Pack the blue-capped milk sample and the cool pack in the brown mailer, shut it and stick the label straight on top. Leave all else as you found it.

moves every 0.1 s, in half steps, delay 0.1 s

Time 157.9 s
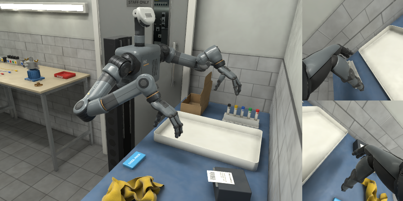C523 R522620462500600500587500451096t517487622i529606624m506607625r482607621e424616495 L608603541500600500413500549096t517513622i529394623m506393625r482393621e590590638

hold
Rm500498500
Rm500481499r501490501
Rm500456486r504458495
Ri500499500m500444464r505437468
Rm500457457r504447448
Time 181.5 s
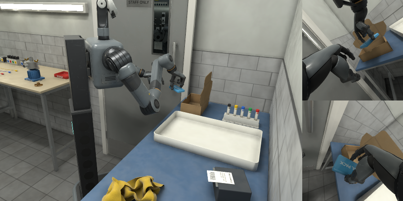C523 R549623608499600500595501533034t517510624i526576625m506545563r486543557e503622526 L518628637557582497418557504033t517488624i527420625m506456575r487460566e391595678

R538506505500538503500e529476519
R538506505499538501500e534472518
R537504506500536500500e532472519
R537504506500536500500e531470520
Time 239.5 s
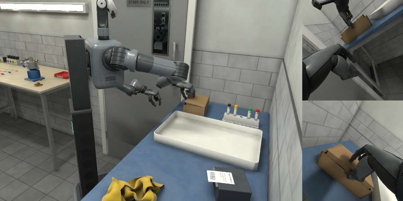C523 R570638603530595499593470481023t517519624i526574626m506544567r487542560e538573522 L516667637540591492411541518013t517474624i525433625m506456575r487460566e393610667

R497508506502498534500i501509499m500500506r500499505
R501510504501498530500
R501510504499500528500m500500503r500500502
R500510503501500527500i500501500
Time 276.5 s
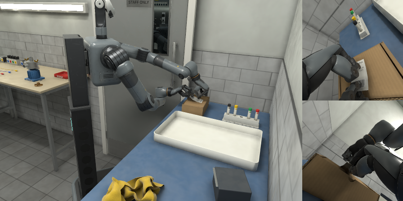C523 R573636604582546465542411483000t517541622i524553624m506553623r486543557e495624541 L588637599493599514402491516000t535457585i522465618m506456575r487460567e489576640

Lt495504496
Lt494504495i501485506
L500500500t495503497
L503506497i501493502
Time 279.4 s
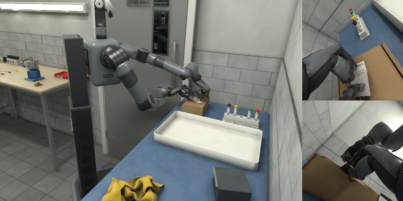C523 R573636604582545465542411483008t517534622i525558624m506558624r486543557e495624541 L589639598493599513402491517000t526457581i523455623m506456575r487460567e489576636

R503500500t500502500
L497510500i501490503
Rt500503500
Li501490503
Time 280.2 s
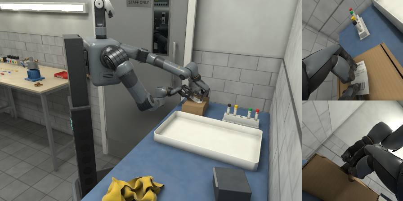C523 R573636604582545465542411483005t517537622i525558624m506558624r486543557e495624541 L589639598493599513402491517000t526457581i523454623m506456575r487460567e489577637

R496502501t500499500
R493502504
R490500507
R503500500t499501499
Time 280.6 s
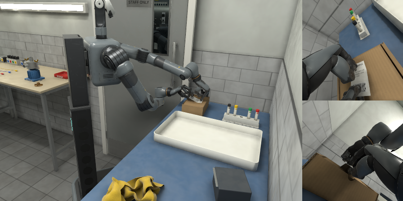C523 R572636604582546465542411483007t517534623i525558624m506558624r486543557e495624541 L589639598493599514402491517000t526457581i523454623m506456575r487460567e489576636

Li501488503
Li501489503
hold
Rt500501500
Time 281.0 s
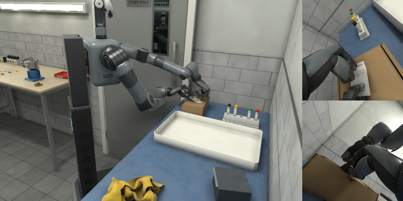C523 R572636604582545465542411483006t516535622i525558624m506558624r486543557e495624541 L589638598493599513402491517000t526457581i524452624m506456575r487460567e489576636

Li501491503
R503500500 L499510501
L497506503
L494504503t498499499i501491503
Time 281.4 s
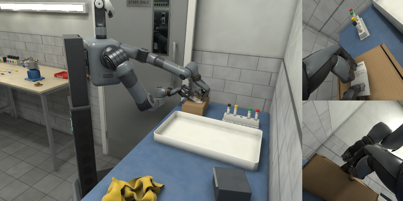C523 R572636604582545465542411483005t516536622i525558624m506558624r486543557e495624541 L589638598493599513402491517000t526457581i524450625m506456575r487460567e489576637

L490502504t498499500i500495502
Rt501500500 L487502504
L490504504i500499500
L491504503i500503499
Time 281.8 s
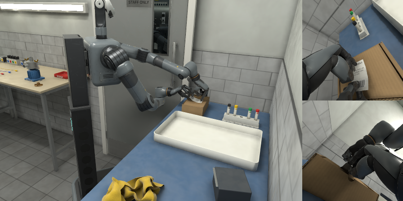C523 R573636604582546465542411483005t516536622i525558624m506558624r486543557e495624541 L587638598493599513402491517000t524456581i524445626m506456575r487460567e488577640

Rt501499500 Li500505499
Li500503499
Li500502499
Li500503499
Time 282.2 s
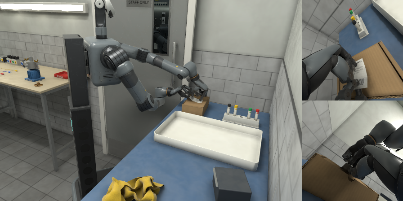C523 R573636604582546465542411483006t517535622i525558624m506558624r486543557e495624541 L586638598493599514402491517000t524456581i524449625m506456575r487460567e488577642

Li500502500
Li500502500
L499506501i500502499
Rt501501501 L497512503i500503499
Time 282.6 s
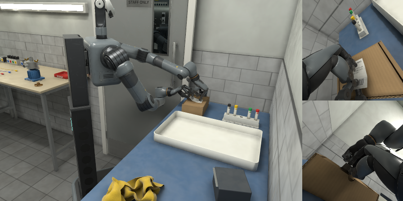C523 R573636604582546465542411483006t517535622i525558624m506558624r486543557e495624541 L586638598493599514402491517000t524456581i524451625m506456575r487460567e488577642

L496518501
L496518501i500499500
L496518501i500499500
Li500499500
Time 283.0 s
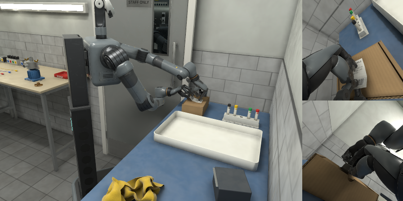C523 R572636604582545465542411483006t517536623i525558624m506558624r486543557e495624541 L586639598494599513402492517000t524456581i523454623m506456575r487460567e488577642

Rt500500499 Li500500501
L494518503i500499501
Li500500501
Li500497501
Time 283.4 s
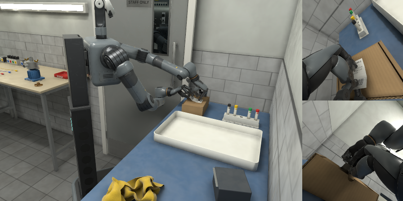C523 R572636604582545465542411483006t517536622i525558624m506558624r486543557e495624541 L586639598494599513402492517000t524456581i523455623m506456575r487460567e488578642

hold
Li500498501
hold
R501500501
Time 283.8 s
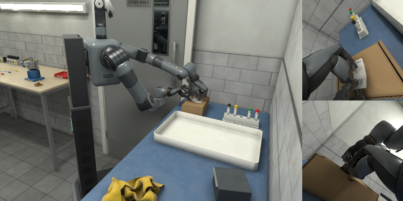C523 R572636604582545465542411483006t517536622i525558624m506558623r486543557e495624541 L586639598494599513402492517000t524456581i523456623m506456575r487460567e488578642

R499500501 Li500495502
R496502504 Li500494502
R493502504
R491500505t499500500 Li501493502
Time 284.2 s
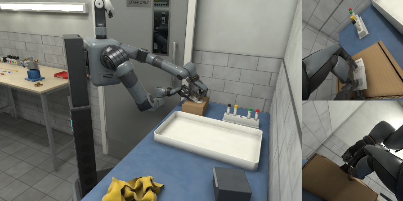C523 R572636605582546465542411483007t517535622i525558624m506558623r486543557e495624541 L586639598494599513402491517000t524457581i523456623m506456575r487460567e488578642

R490498507t499501500
R489498508
R503500500t499503499 L499516501
hold
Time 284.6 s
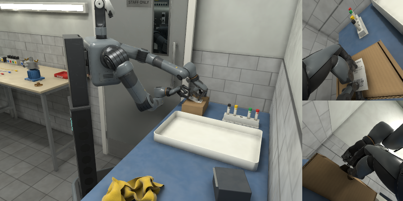C523 R571636605582546465542411483008t517533623i525558624m506558623r486543557e494624541 L586639599493599513402491517000t523458581i523456622m506456575r487460567e488578642

hold
Rt499501499 Li501492503
hold
Rt500501499
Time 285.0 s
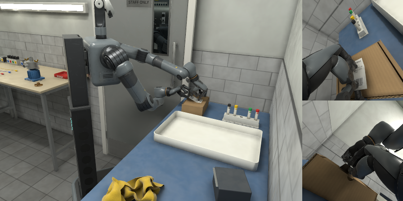C523 R571636605582545465542411483005t516536622i525558624m506558623r486543557e494624541 L586639599494599513402491517000t524457581i523456623m506456575r487460567e488578642

R501500501 Li501490503
L501520501
Li501489503
Rt500500501 L503522500
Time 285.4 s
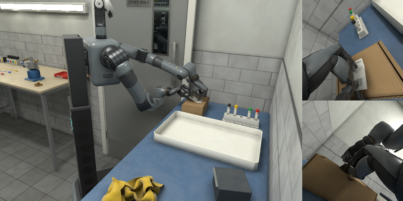C523 R571636605582545465542411483005t517536621i525558624m506558623r486543557e494624541 L586639599493599513402491517000t524457581i523456622m506456575r487460567e488578642

L504522499
R504502502 L504522499
hold
Rt500501499
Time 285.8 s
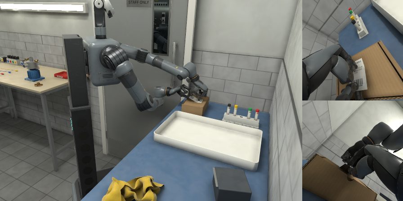C523 R571635605582545465542411483006t516535622i525558624m506558623r486543557e495624541 L586639598493599513402491517000t523458581i523457622m506456575r487460567e488578641

Li501487504
hold
Li501486504
Rt501498500i500503500m500503500r500500501
R503504500t501495501i501506500m500506500r500499505 Li501485505
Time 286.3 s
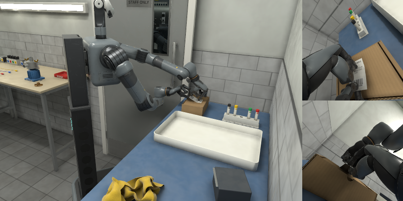C523 R571635605582545465542411483006t516536622i525558624m506558623r486543557e495624541 L586639598493599513402491517000t523458581i523457622m506456575r487460567e488578641

R503504500t500494502m500506501r500497506
R503504500i500504501r500498507 Li501484505
R501504501t500497501m500502501r500499505 Li502482505
Rr500500504
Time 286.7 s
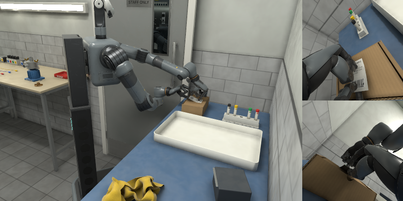C523 R570635605582545465542411483017t517530623i525564624m506564624r487540563e494624541 L586639598493599513402491517000t524457581i523457622m506456575r487460567e488578641

R501502501t500499500
R501502501 Li502480505
R501504501 Li502480505
R501504501 Li502479505
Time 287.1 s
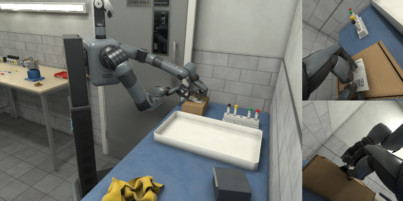C523 R569635606582545465542411483019t517529623i525565625m506565625r487540566e494624541 L586639598493599513402491517000t524457581i523456623m506456575r487460567e488578641

R501504501
R501504501 Li502478505
R501504501
R501504501 Li502477506
